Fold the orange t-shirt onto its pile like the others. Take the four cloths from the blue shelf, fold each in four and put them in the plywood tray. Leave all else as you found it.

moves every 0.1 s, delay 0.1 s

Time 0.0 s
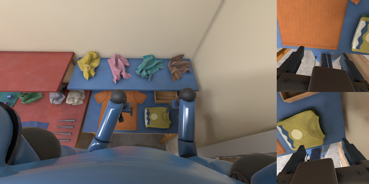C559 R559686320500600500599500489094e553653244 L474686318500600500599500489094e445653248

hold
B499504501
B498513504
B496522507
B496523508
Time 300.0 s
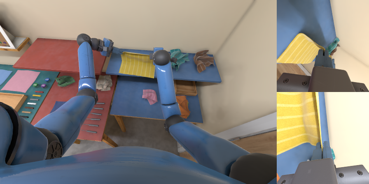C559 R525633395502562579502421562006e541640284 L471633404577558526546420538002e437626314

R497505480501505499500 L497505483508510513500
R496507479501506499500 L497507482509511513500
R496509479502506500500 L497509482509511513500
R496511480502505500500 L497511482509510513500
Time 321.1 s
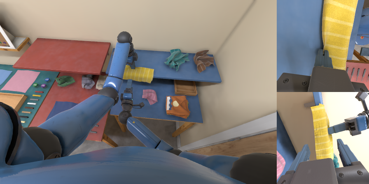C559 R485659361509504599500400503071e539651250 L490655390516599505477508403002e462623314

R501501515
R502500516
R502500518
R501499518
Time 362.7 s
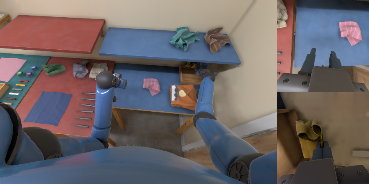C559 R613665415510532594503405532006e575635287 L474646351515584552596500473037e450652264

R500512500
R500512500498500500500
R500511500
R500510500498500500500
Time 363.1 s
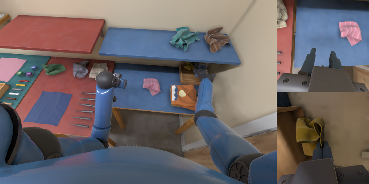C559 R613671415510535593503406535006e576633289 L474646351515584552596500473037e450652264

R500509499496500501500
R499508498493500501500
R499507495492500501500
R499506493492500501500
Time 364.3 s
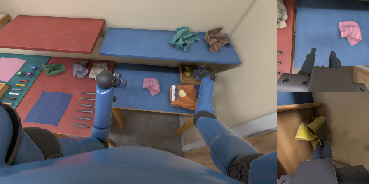C559 R612679408508558581506418557006e575634288 L474646351515584552596500473037e450652264

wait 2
R500503495496500500500
R500506491492500501500
R499507490490501501500
R499506491490501501500
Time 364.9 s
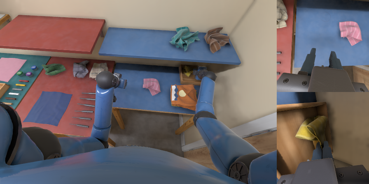C559 R612681406508564577507423563006e575634288 L474646351515584552596500473037e450652264

R499507491490500501500
R499507492490500501500
R499506492491500501500
R500506493491500501500
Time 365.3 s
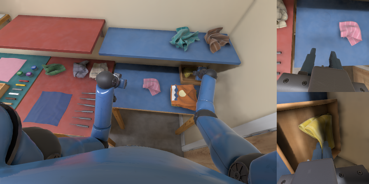C559 R612684403507573567508432573006e576633290 L474646351515584552596500473037e450652264

R499507493491500501500
R499506493491500501500
R499505494491500501500
R499506494490500501500
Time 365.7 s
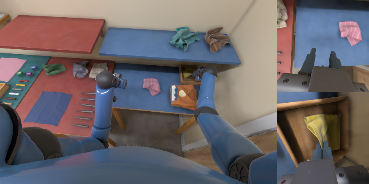C559 R611687399506583556509444582006e577629294 L474646351515584552596500473037e450652264

R499506494491500501500
R499505494492500501500
R500503496495500500500
R500501499498500500500
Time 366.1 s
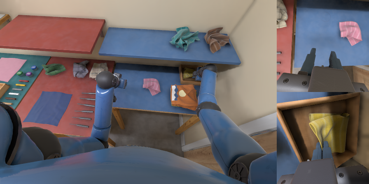C559 R611689397505589545510455589006e578625297 L474646351515584552596500473037e450652264

hold
R500499500
hold
R500500499500500500510
R500500499500500500503
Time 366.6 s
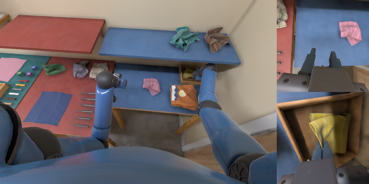C559 R611689397505590544510456589006e578625298 L474646351515584552596500473037e450652264

R500501499500500500508
R500501498
R500500498500500500513
hold
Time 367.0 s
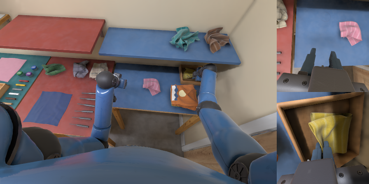C559 R611690396505590544510456589007e578626297 L474646351515584552596500473037e450652264

R500500499
hold
R500498500
R500495500502500500500
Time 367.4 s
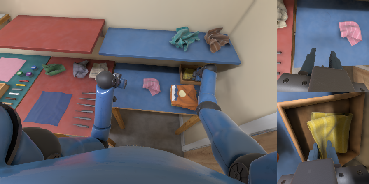C559 R611690396505590544510456589021e578626297 L474646351515584552596500473037e450652264

R499492499505500500500
R499490497508500499500
R500487496510500499500
R500485496510500499500
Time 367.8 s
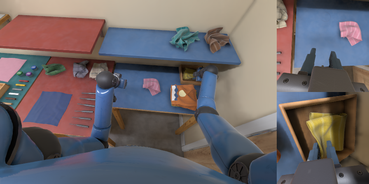C559 R611685395506584554509446584021e576632290 L474646351515584552596500473037e450652264

R499483495510500499500
R499484494510500499500
R499485493509500499503
R496485493509500499500
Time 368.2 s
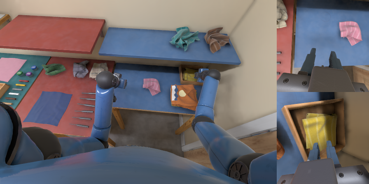C559 R611679393507576564508436576021e574638283 L474646351515584552596500473037e450652264

R493485492509500499504
R490486491509500499500
R488486490509500499500
R486486490509500499500
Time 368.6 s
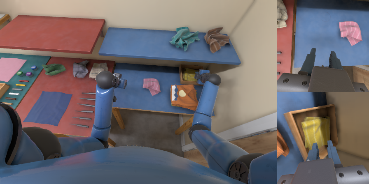C559 R607673389508567574507426566025e570643274 L474646351515584552596500473037e450652264

R487488491507500500500
R493494495504499500500
hold
R501501501500500500500
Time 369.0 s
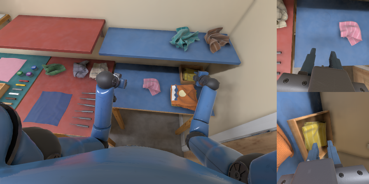C559 R603669386508560580506420560025e566647267 L474646351515584552596500473037e450652264

hold
hold
R494499498498502503500 L502502501500503502500
R488498495497504506503 L505505502499505504500
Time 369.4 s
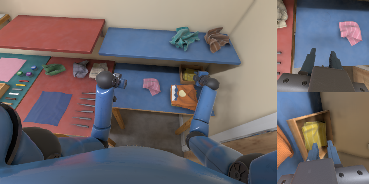C559 R603669386508561579507420560025e566647267 L474646351515584552596500472037e450652264

R482498493495507509500 L508508504499508505500
R479497491493509511500 L509510505499510506500
R479497489493510512500 L510510506499511507500
R480498488493511511500 L510510506500511507500
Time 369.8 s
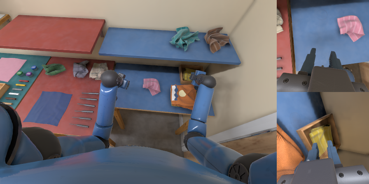C559 R594667382508569572529429565028e563648267 L478651353514586548590509458037e451651266

R482498487493512511500 L510510505500510506500
R483497487494513510500 L510510504499510506500
R484498488495513510500 L510510504499510506500
R485498488495513510500 L509509505499509505500
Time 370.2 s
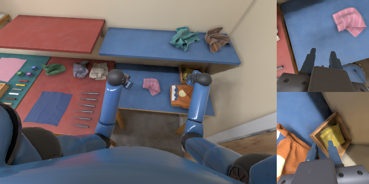C559 R587667377509576564549440563028e561648266 L482655355513588546582516446037e452651268

R486498488495514509500 L509509505499509505500
R487498489496514509500 L509509505500509505500
R487499489496514509500 L509509505500509505500
R488499490497514509500 L509508504499508505500
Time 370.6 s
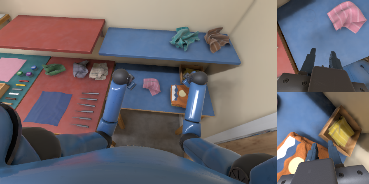C559 R580666371511582556572454553028e559648266 L487660358512590543571522433037e454650270

R488499491497514509500 L508508504499508504500
R488500491497515509500 L508509505500508504500
R488500492498515509500 L508509505500508504500
R488501493498514509503 L508508505499508504500
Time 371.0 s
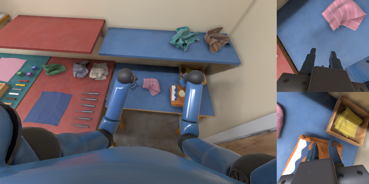C559 R574666367512586550588467536028e557648265 L490664360511591540561526425037e456650272

R487502495499514509500 L508508505499508504500
R487502496499514510500 L508508504500508503500
R488503496499514510500 L507508505500507503500
R488502497499515509500 L507508505499507503500
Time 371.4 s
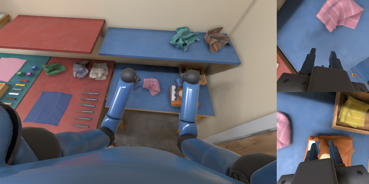C559 R569667365509588547597481516031e556649265 L494668362511592538550528418037e457649274

R488503496498515509500 L507508505499507503500
R487503497499514509500 L507508505500508503500
R487504497499514509500 L508508505500508503500
R488504496498515509500 L508508505500507503500
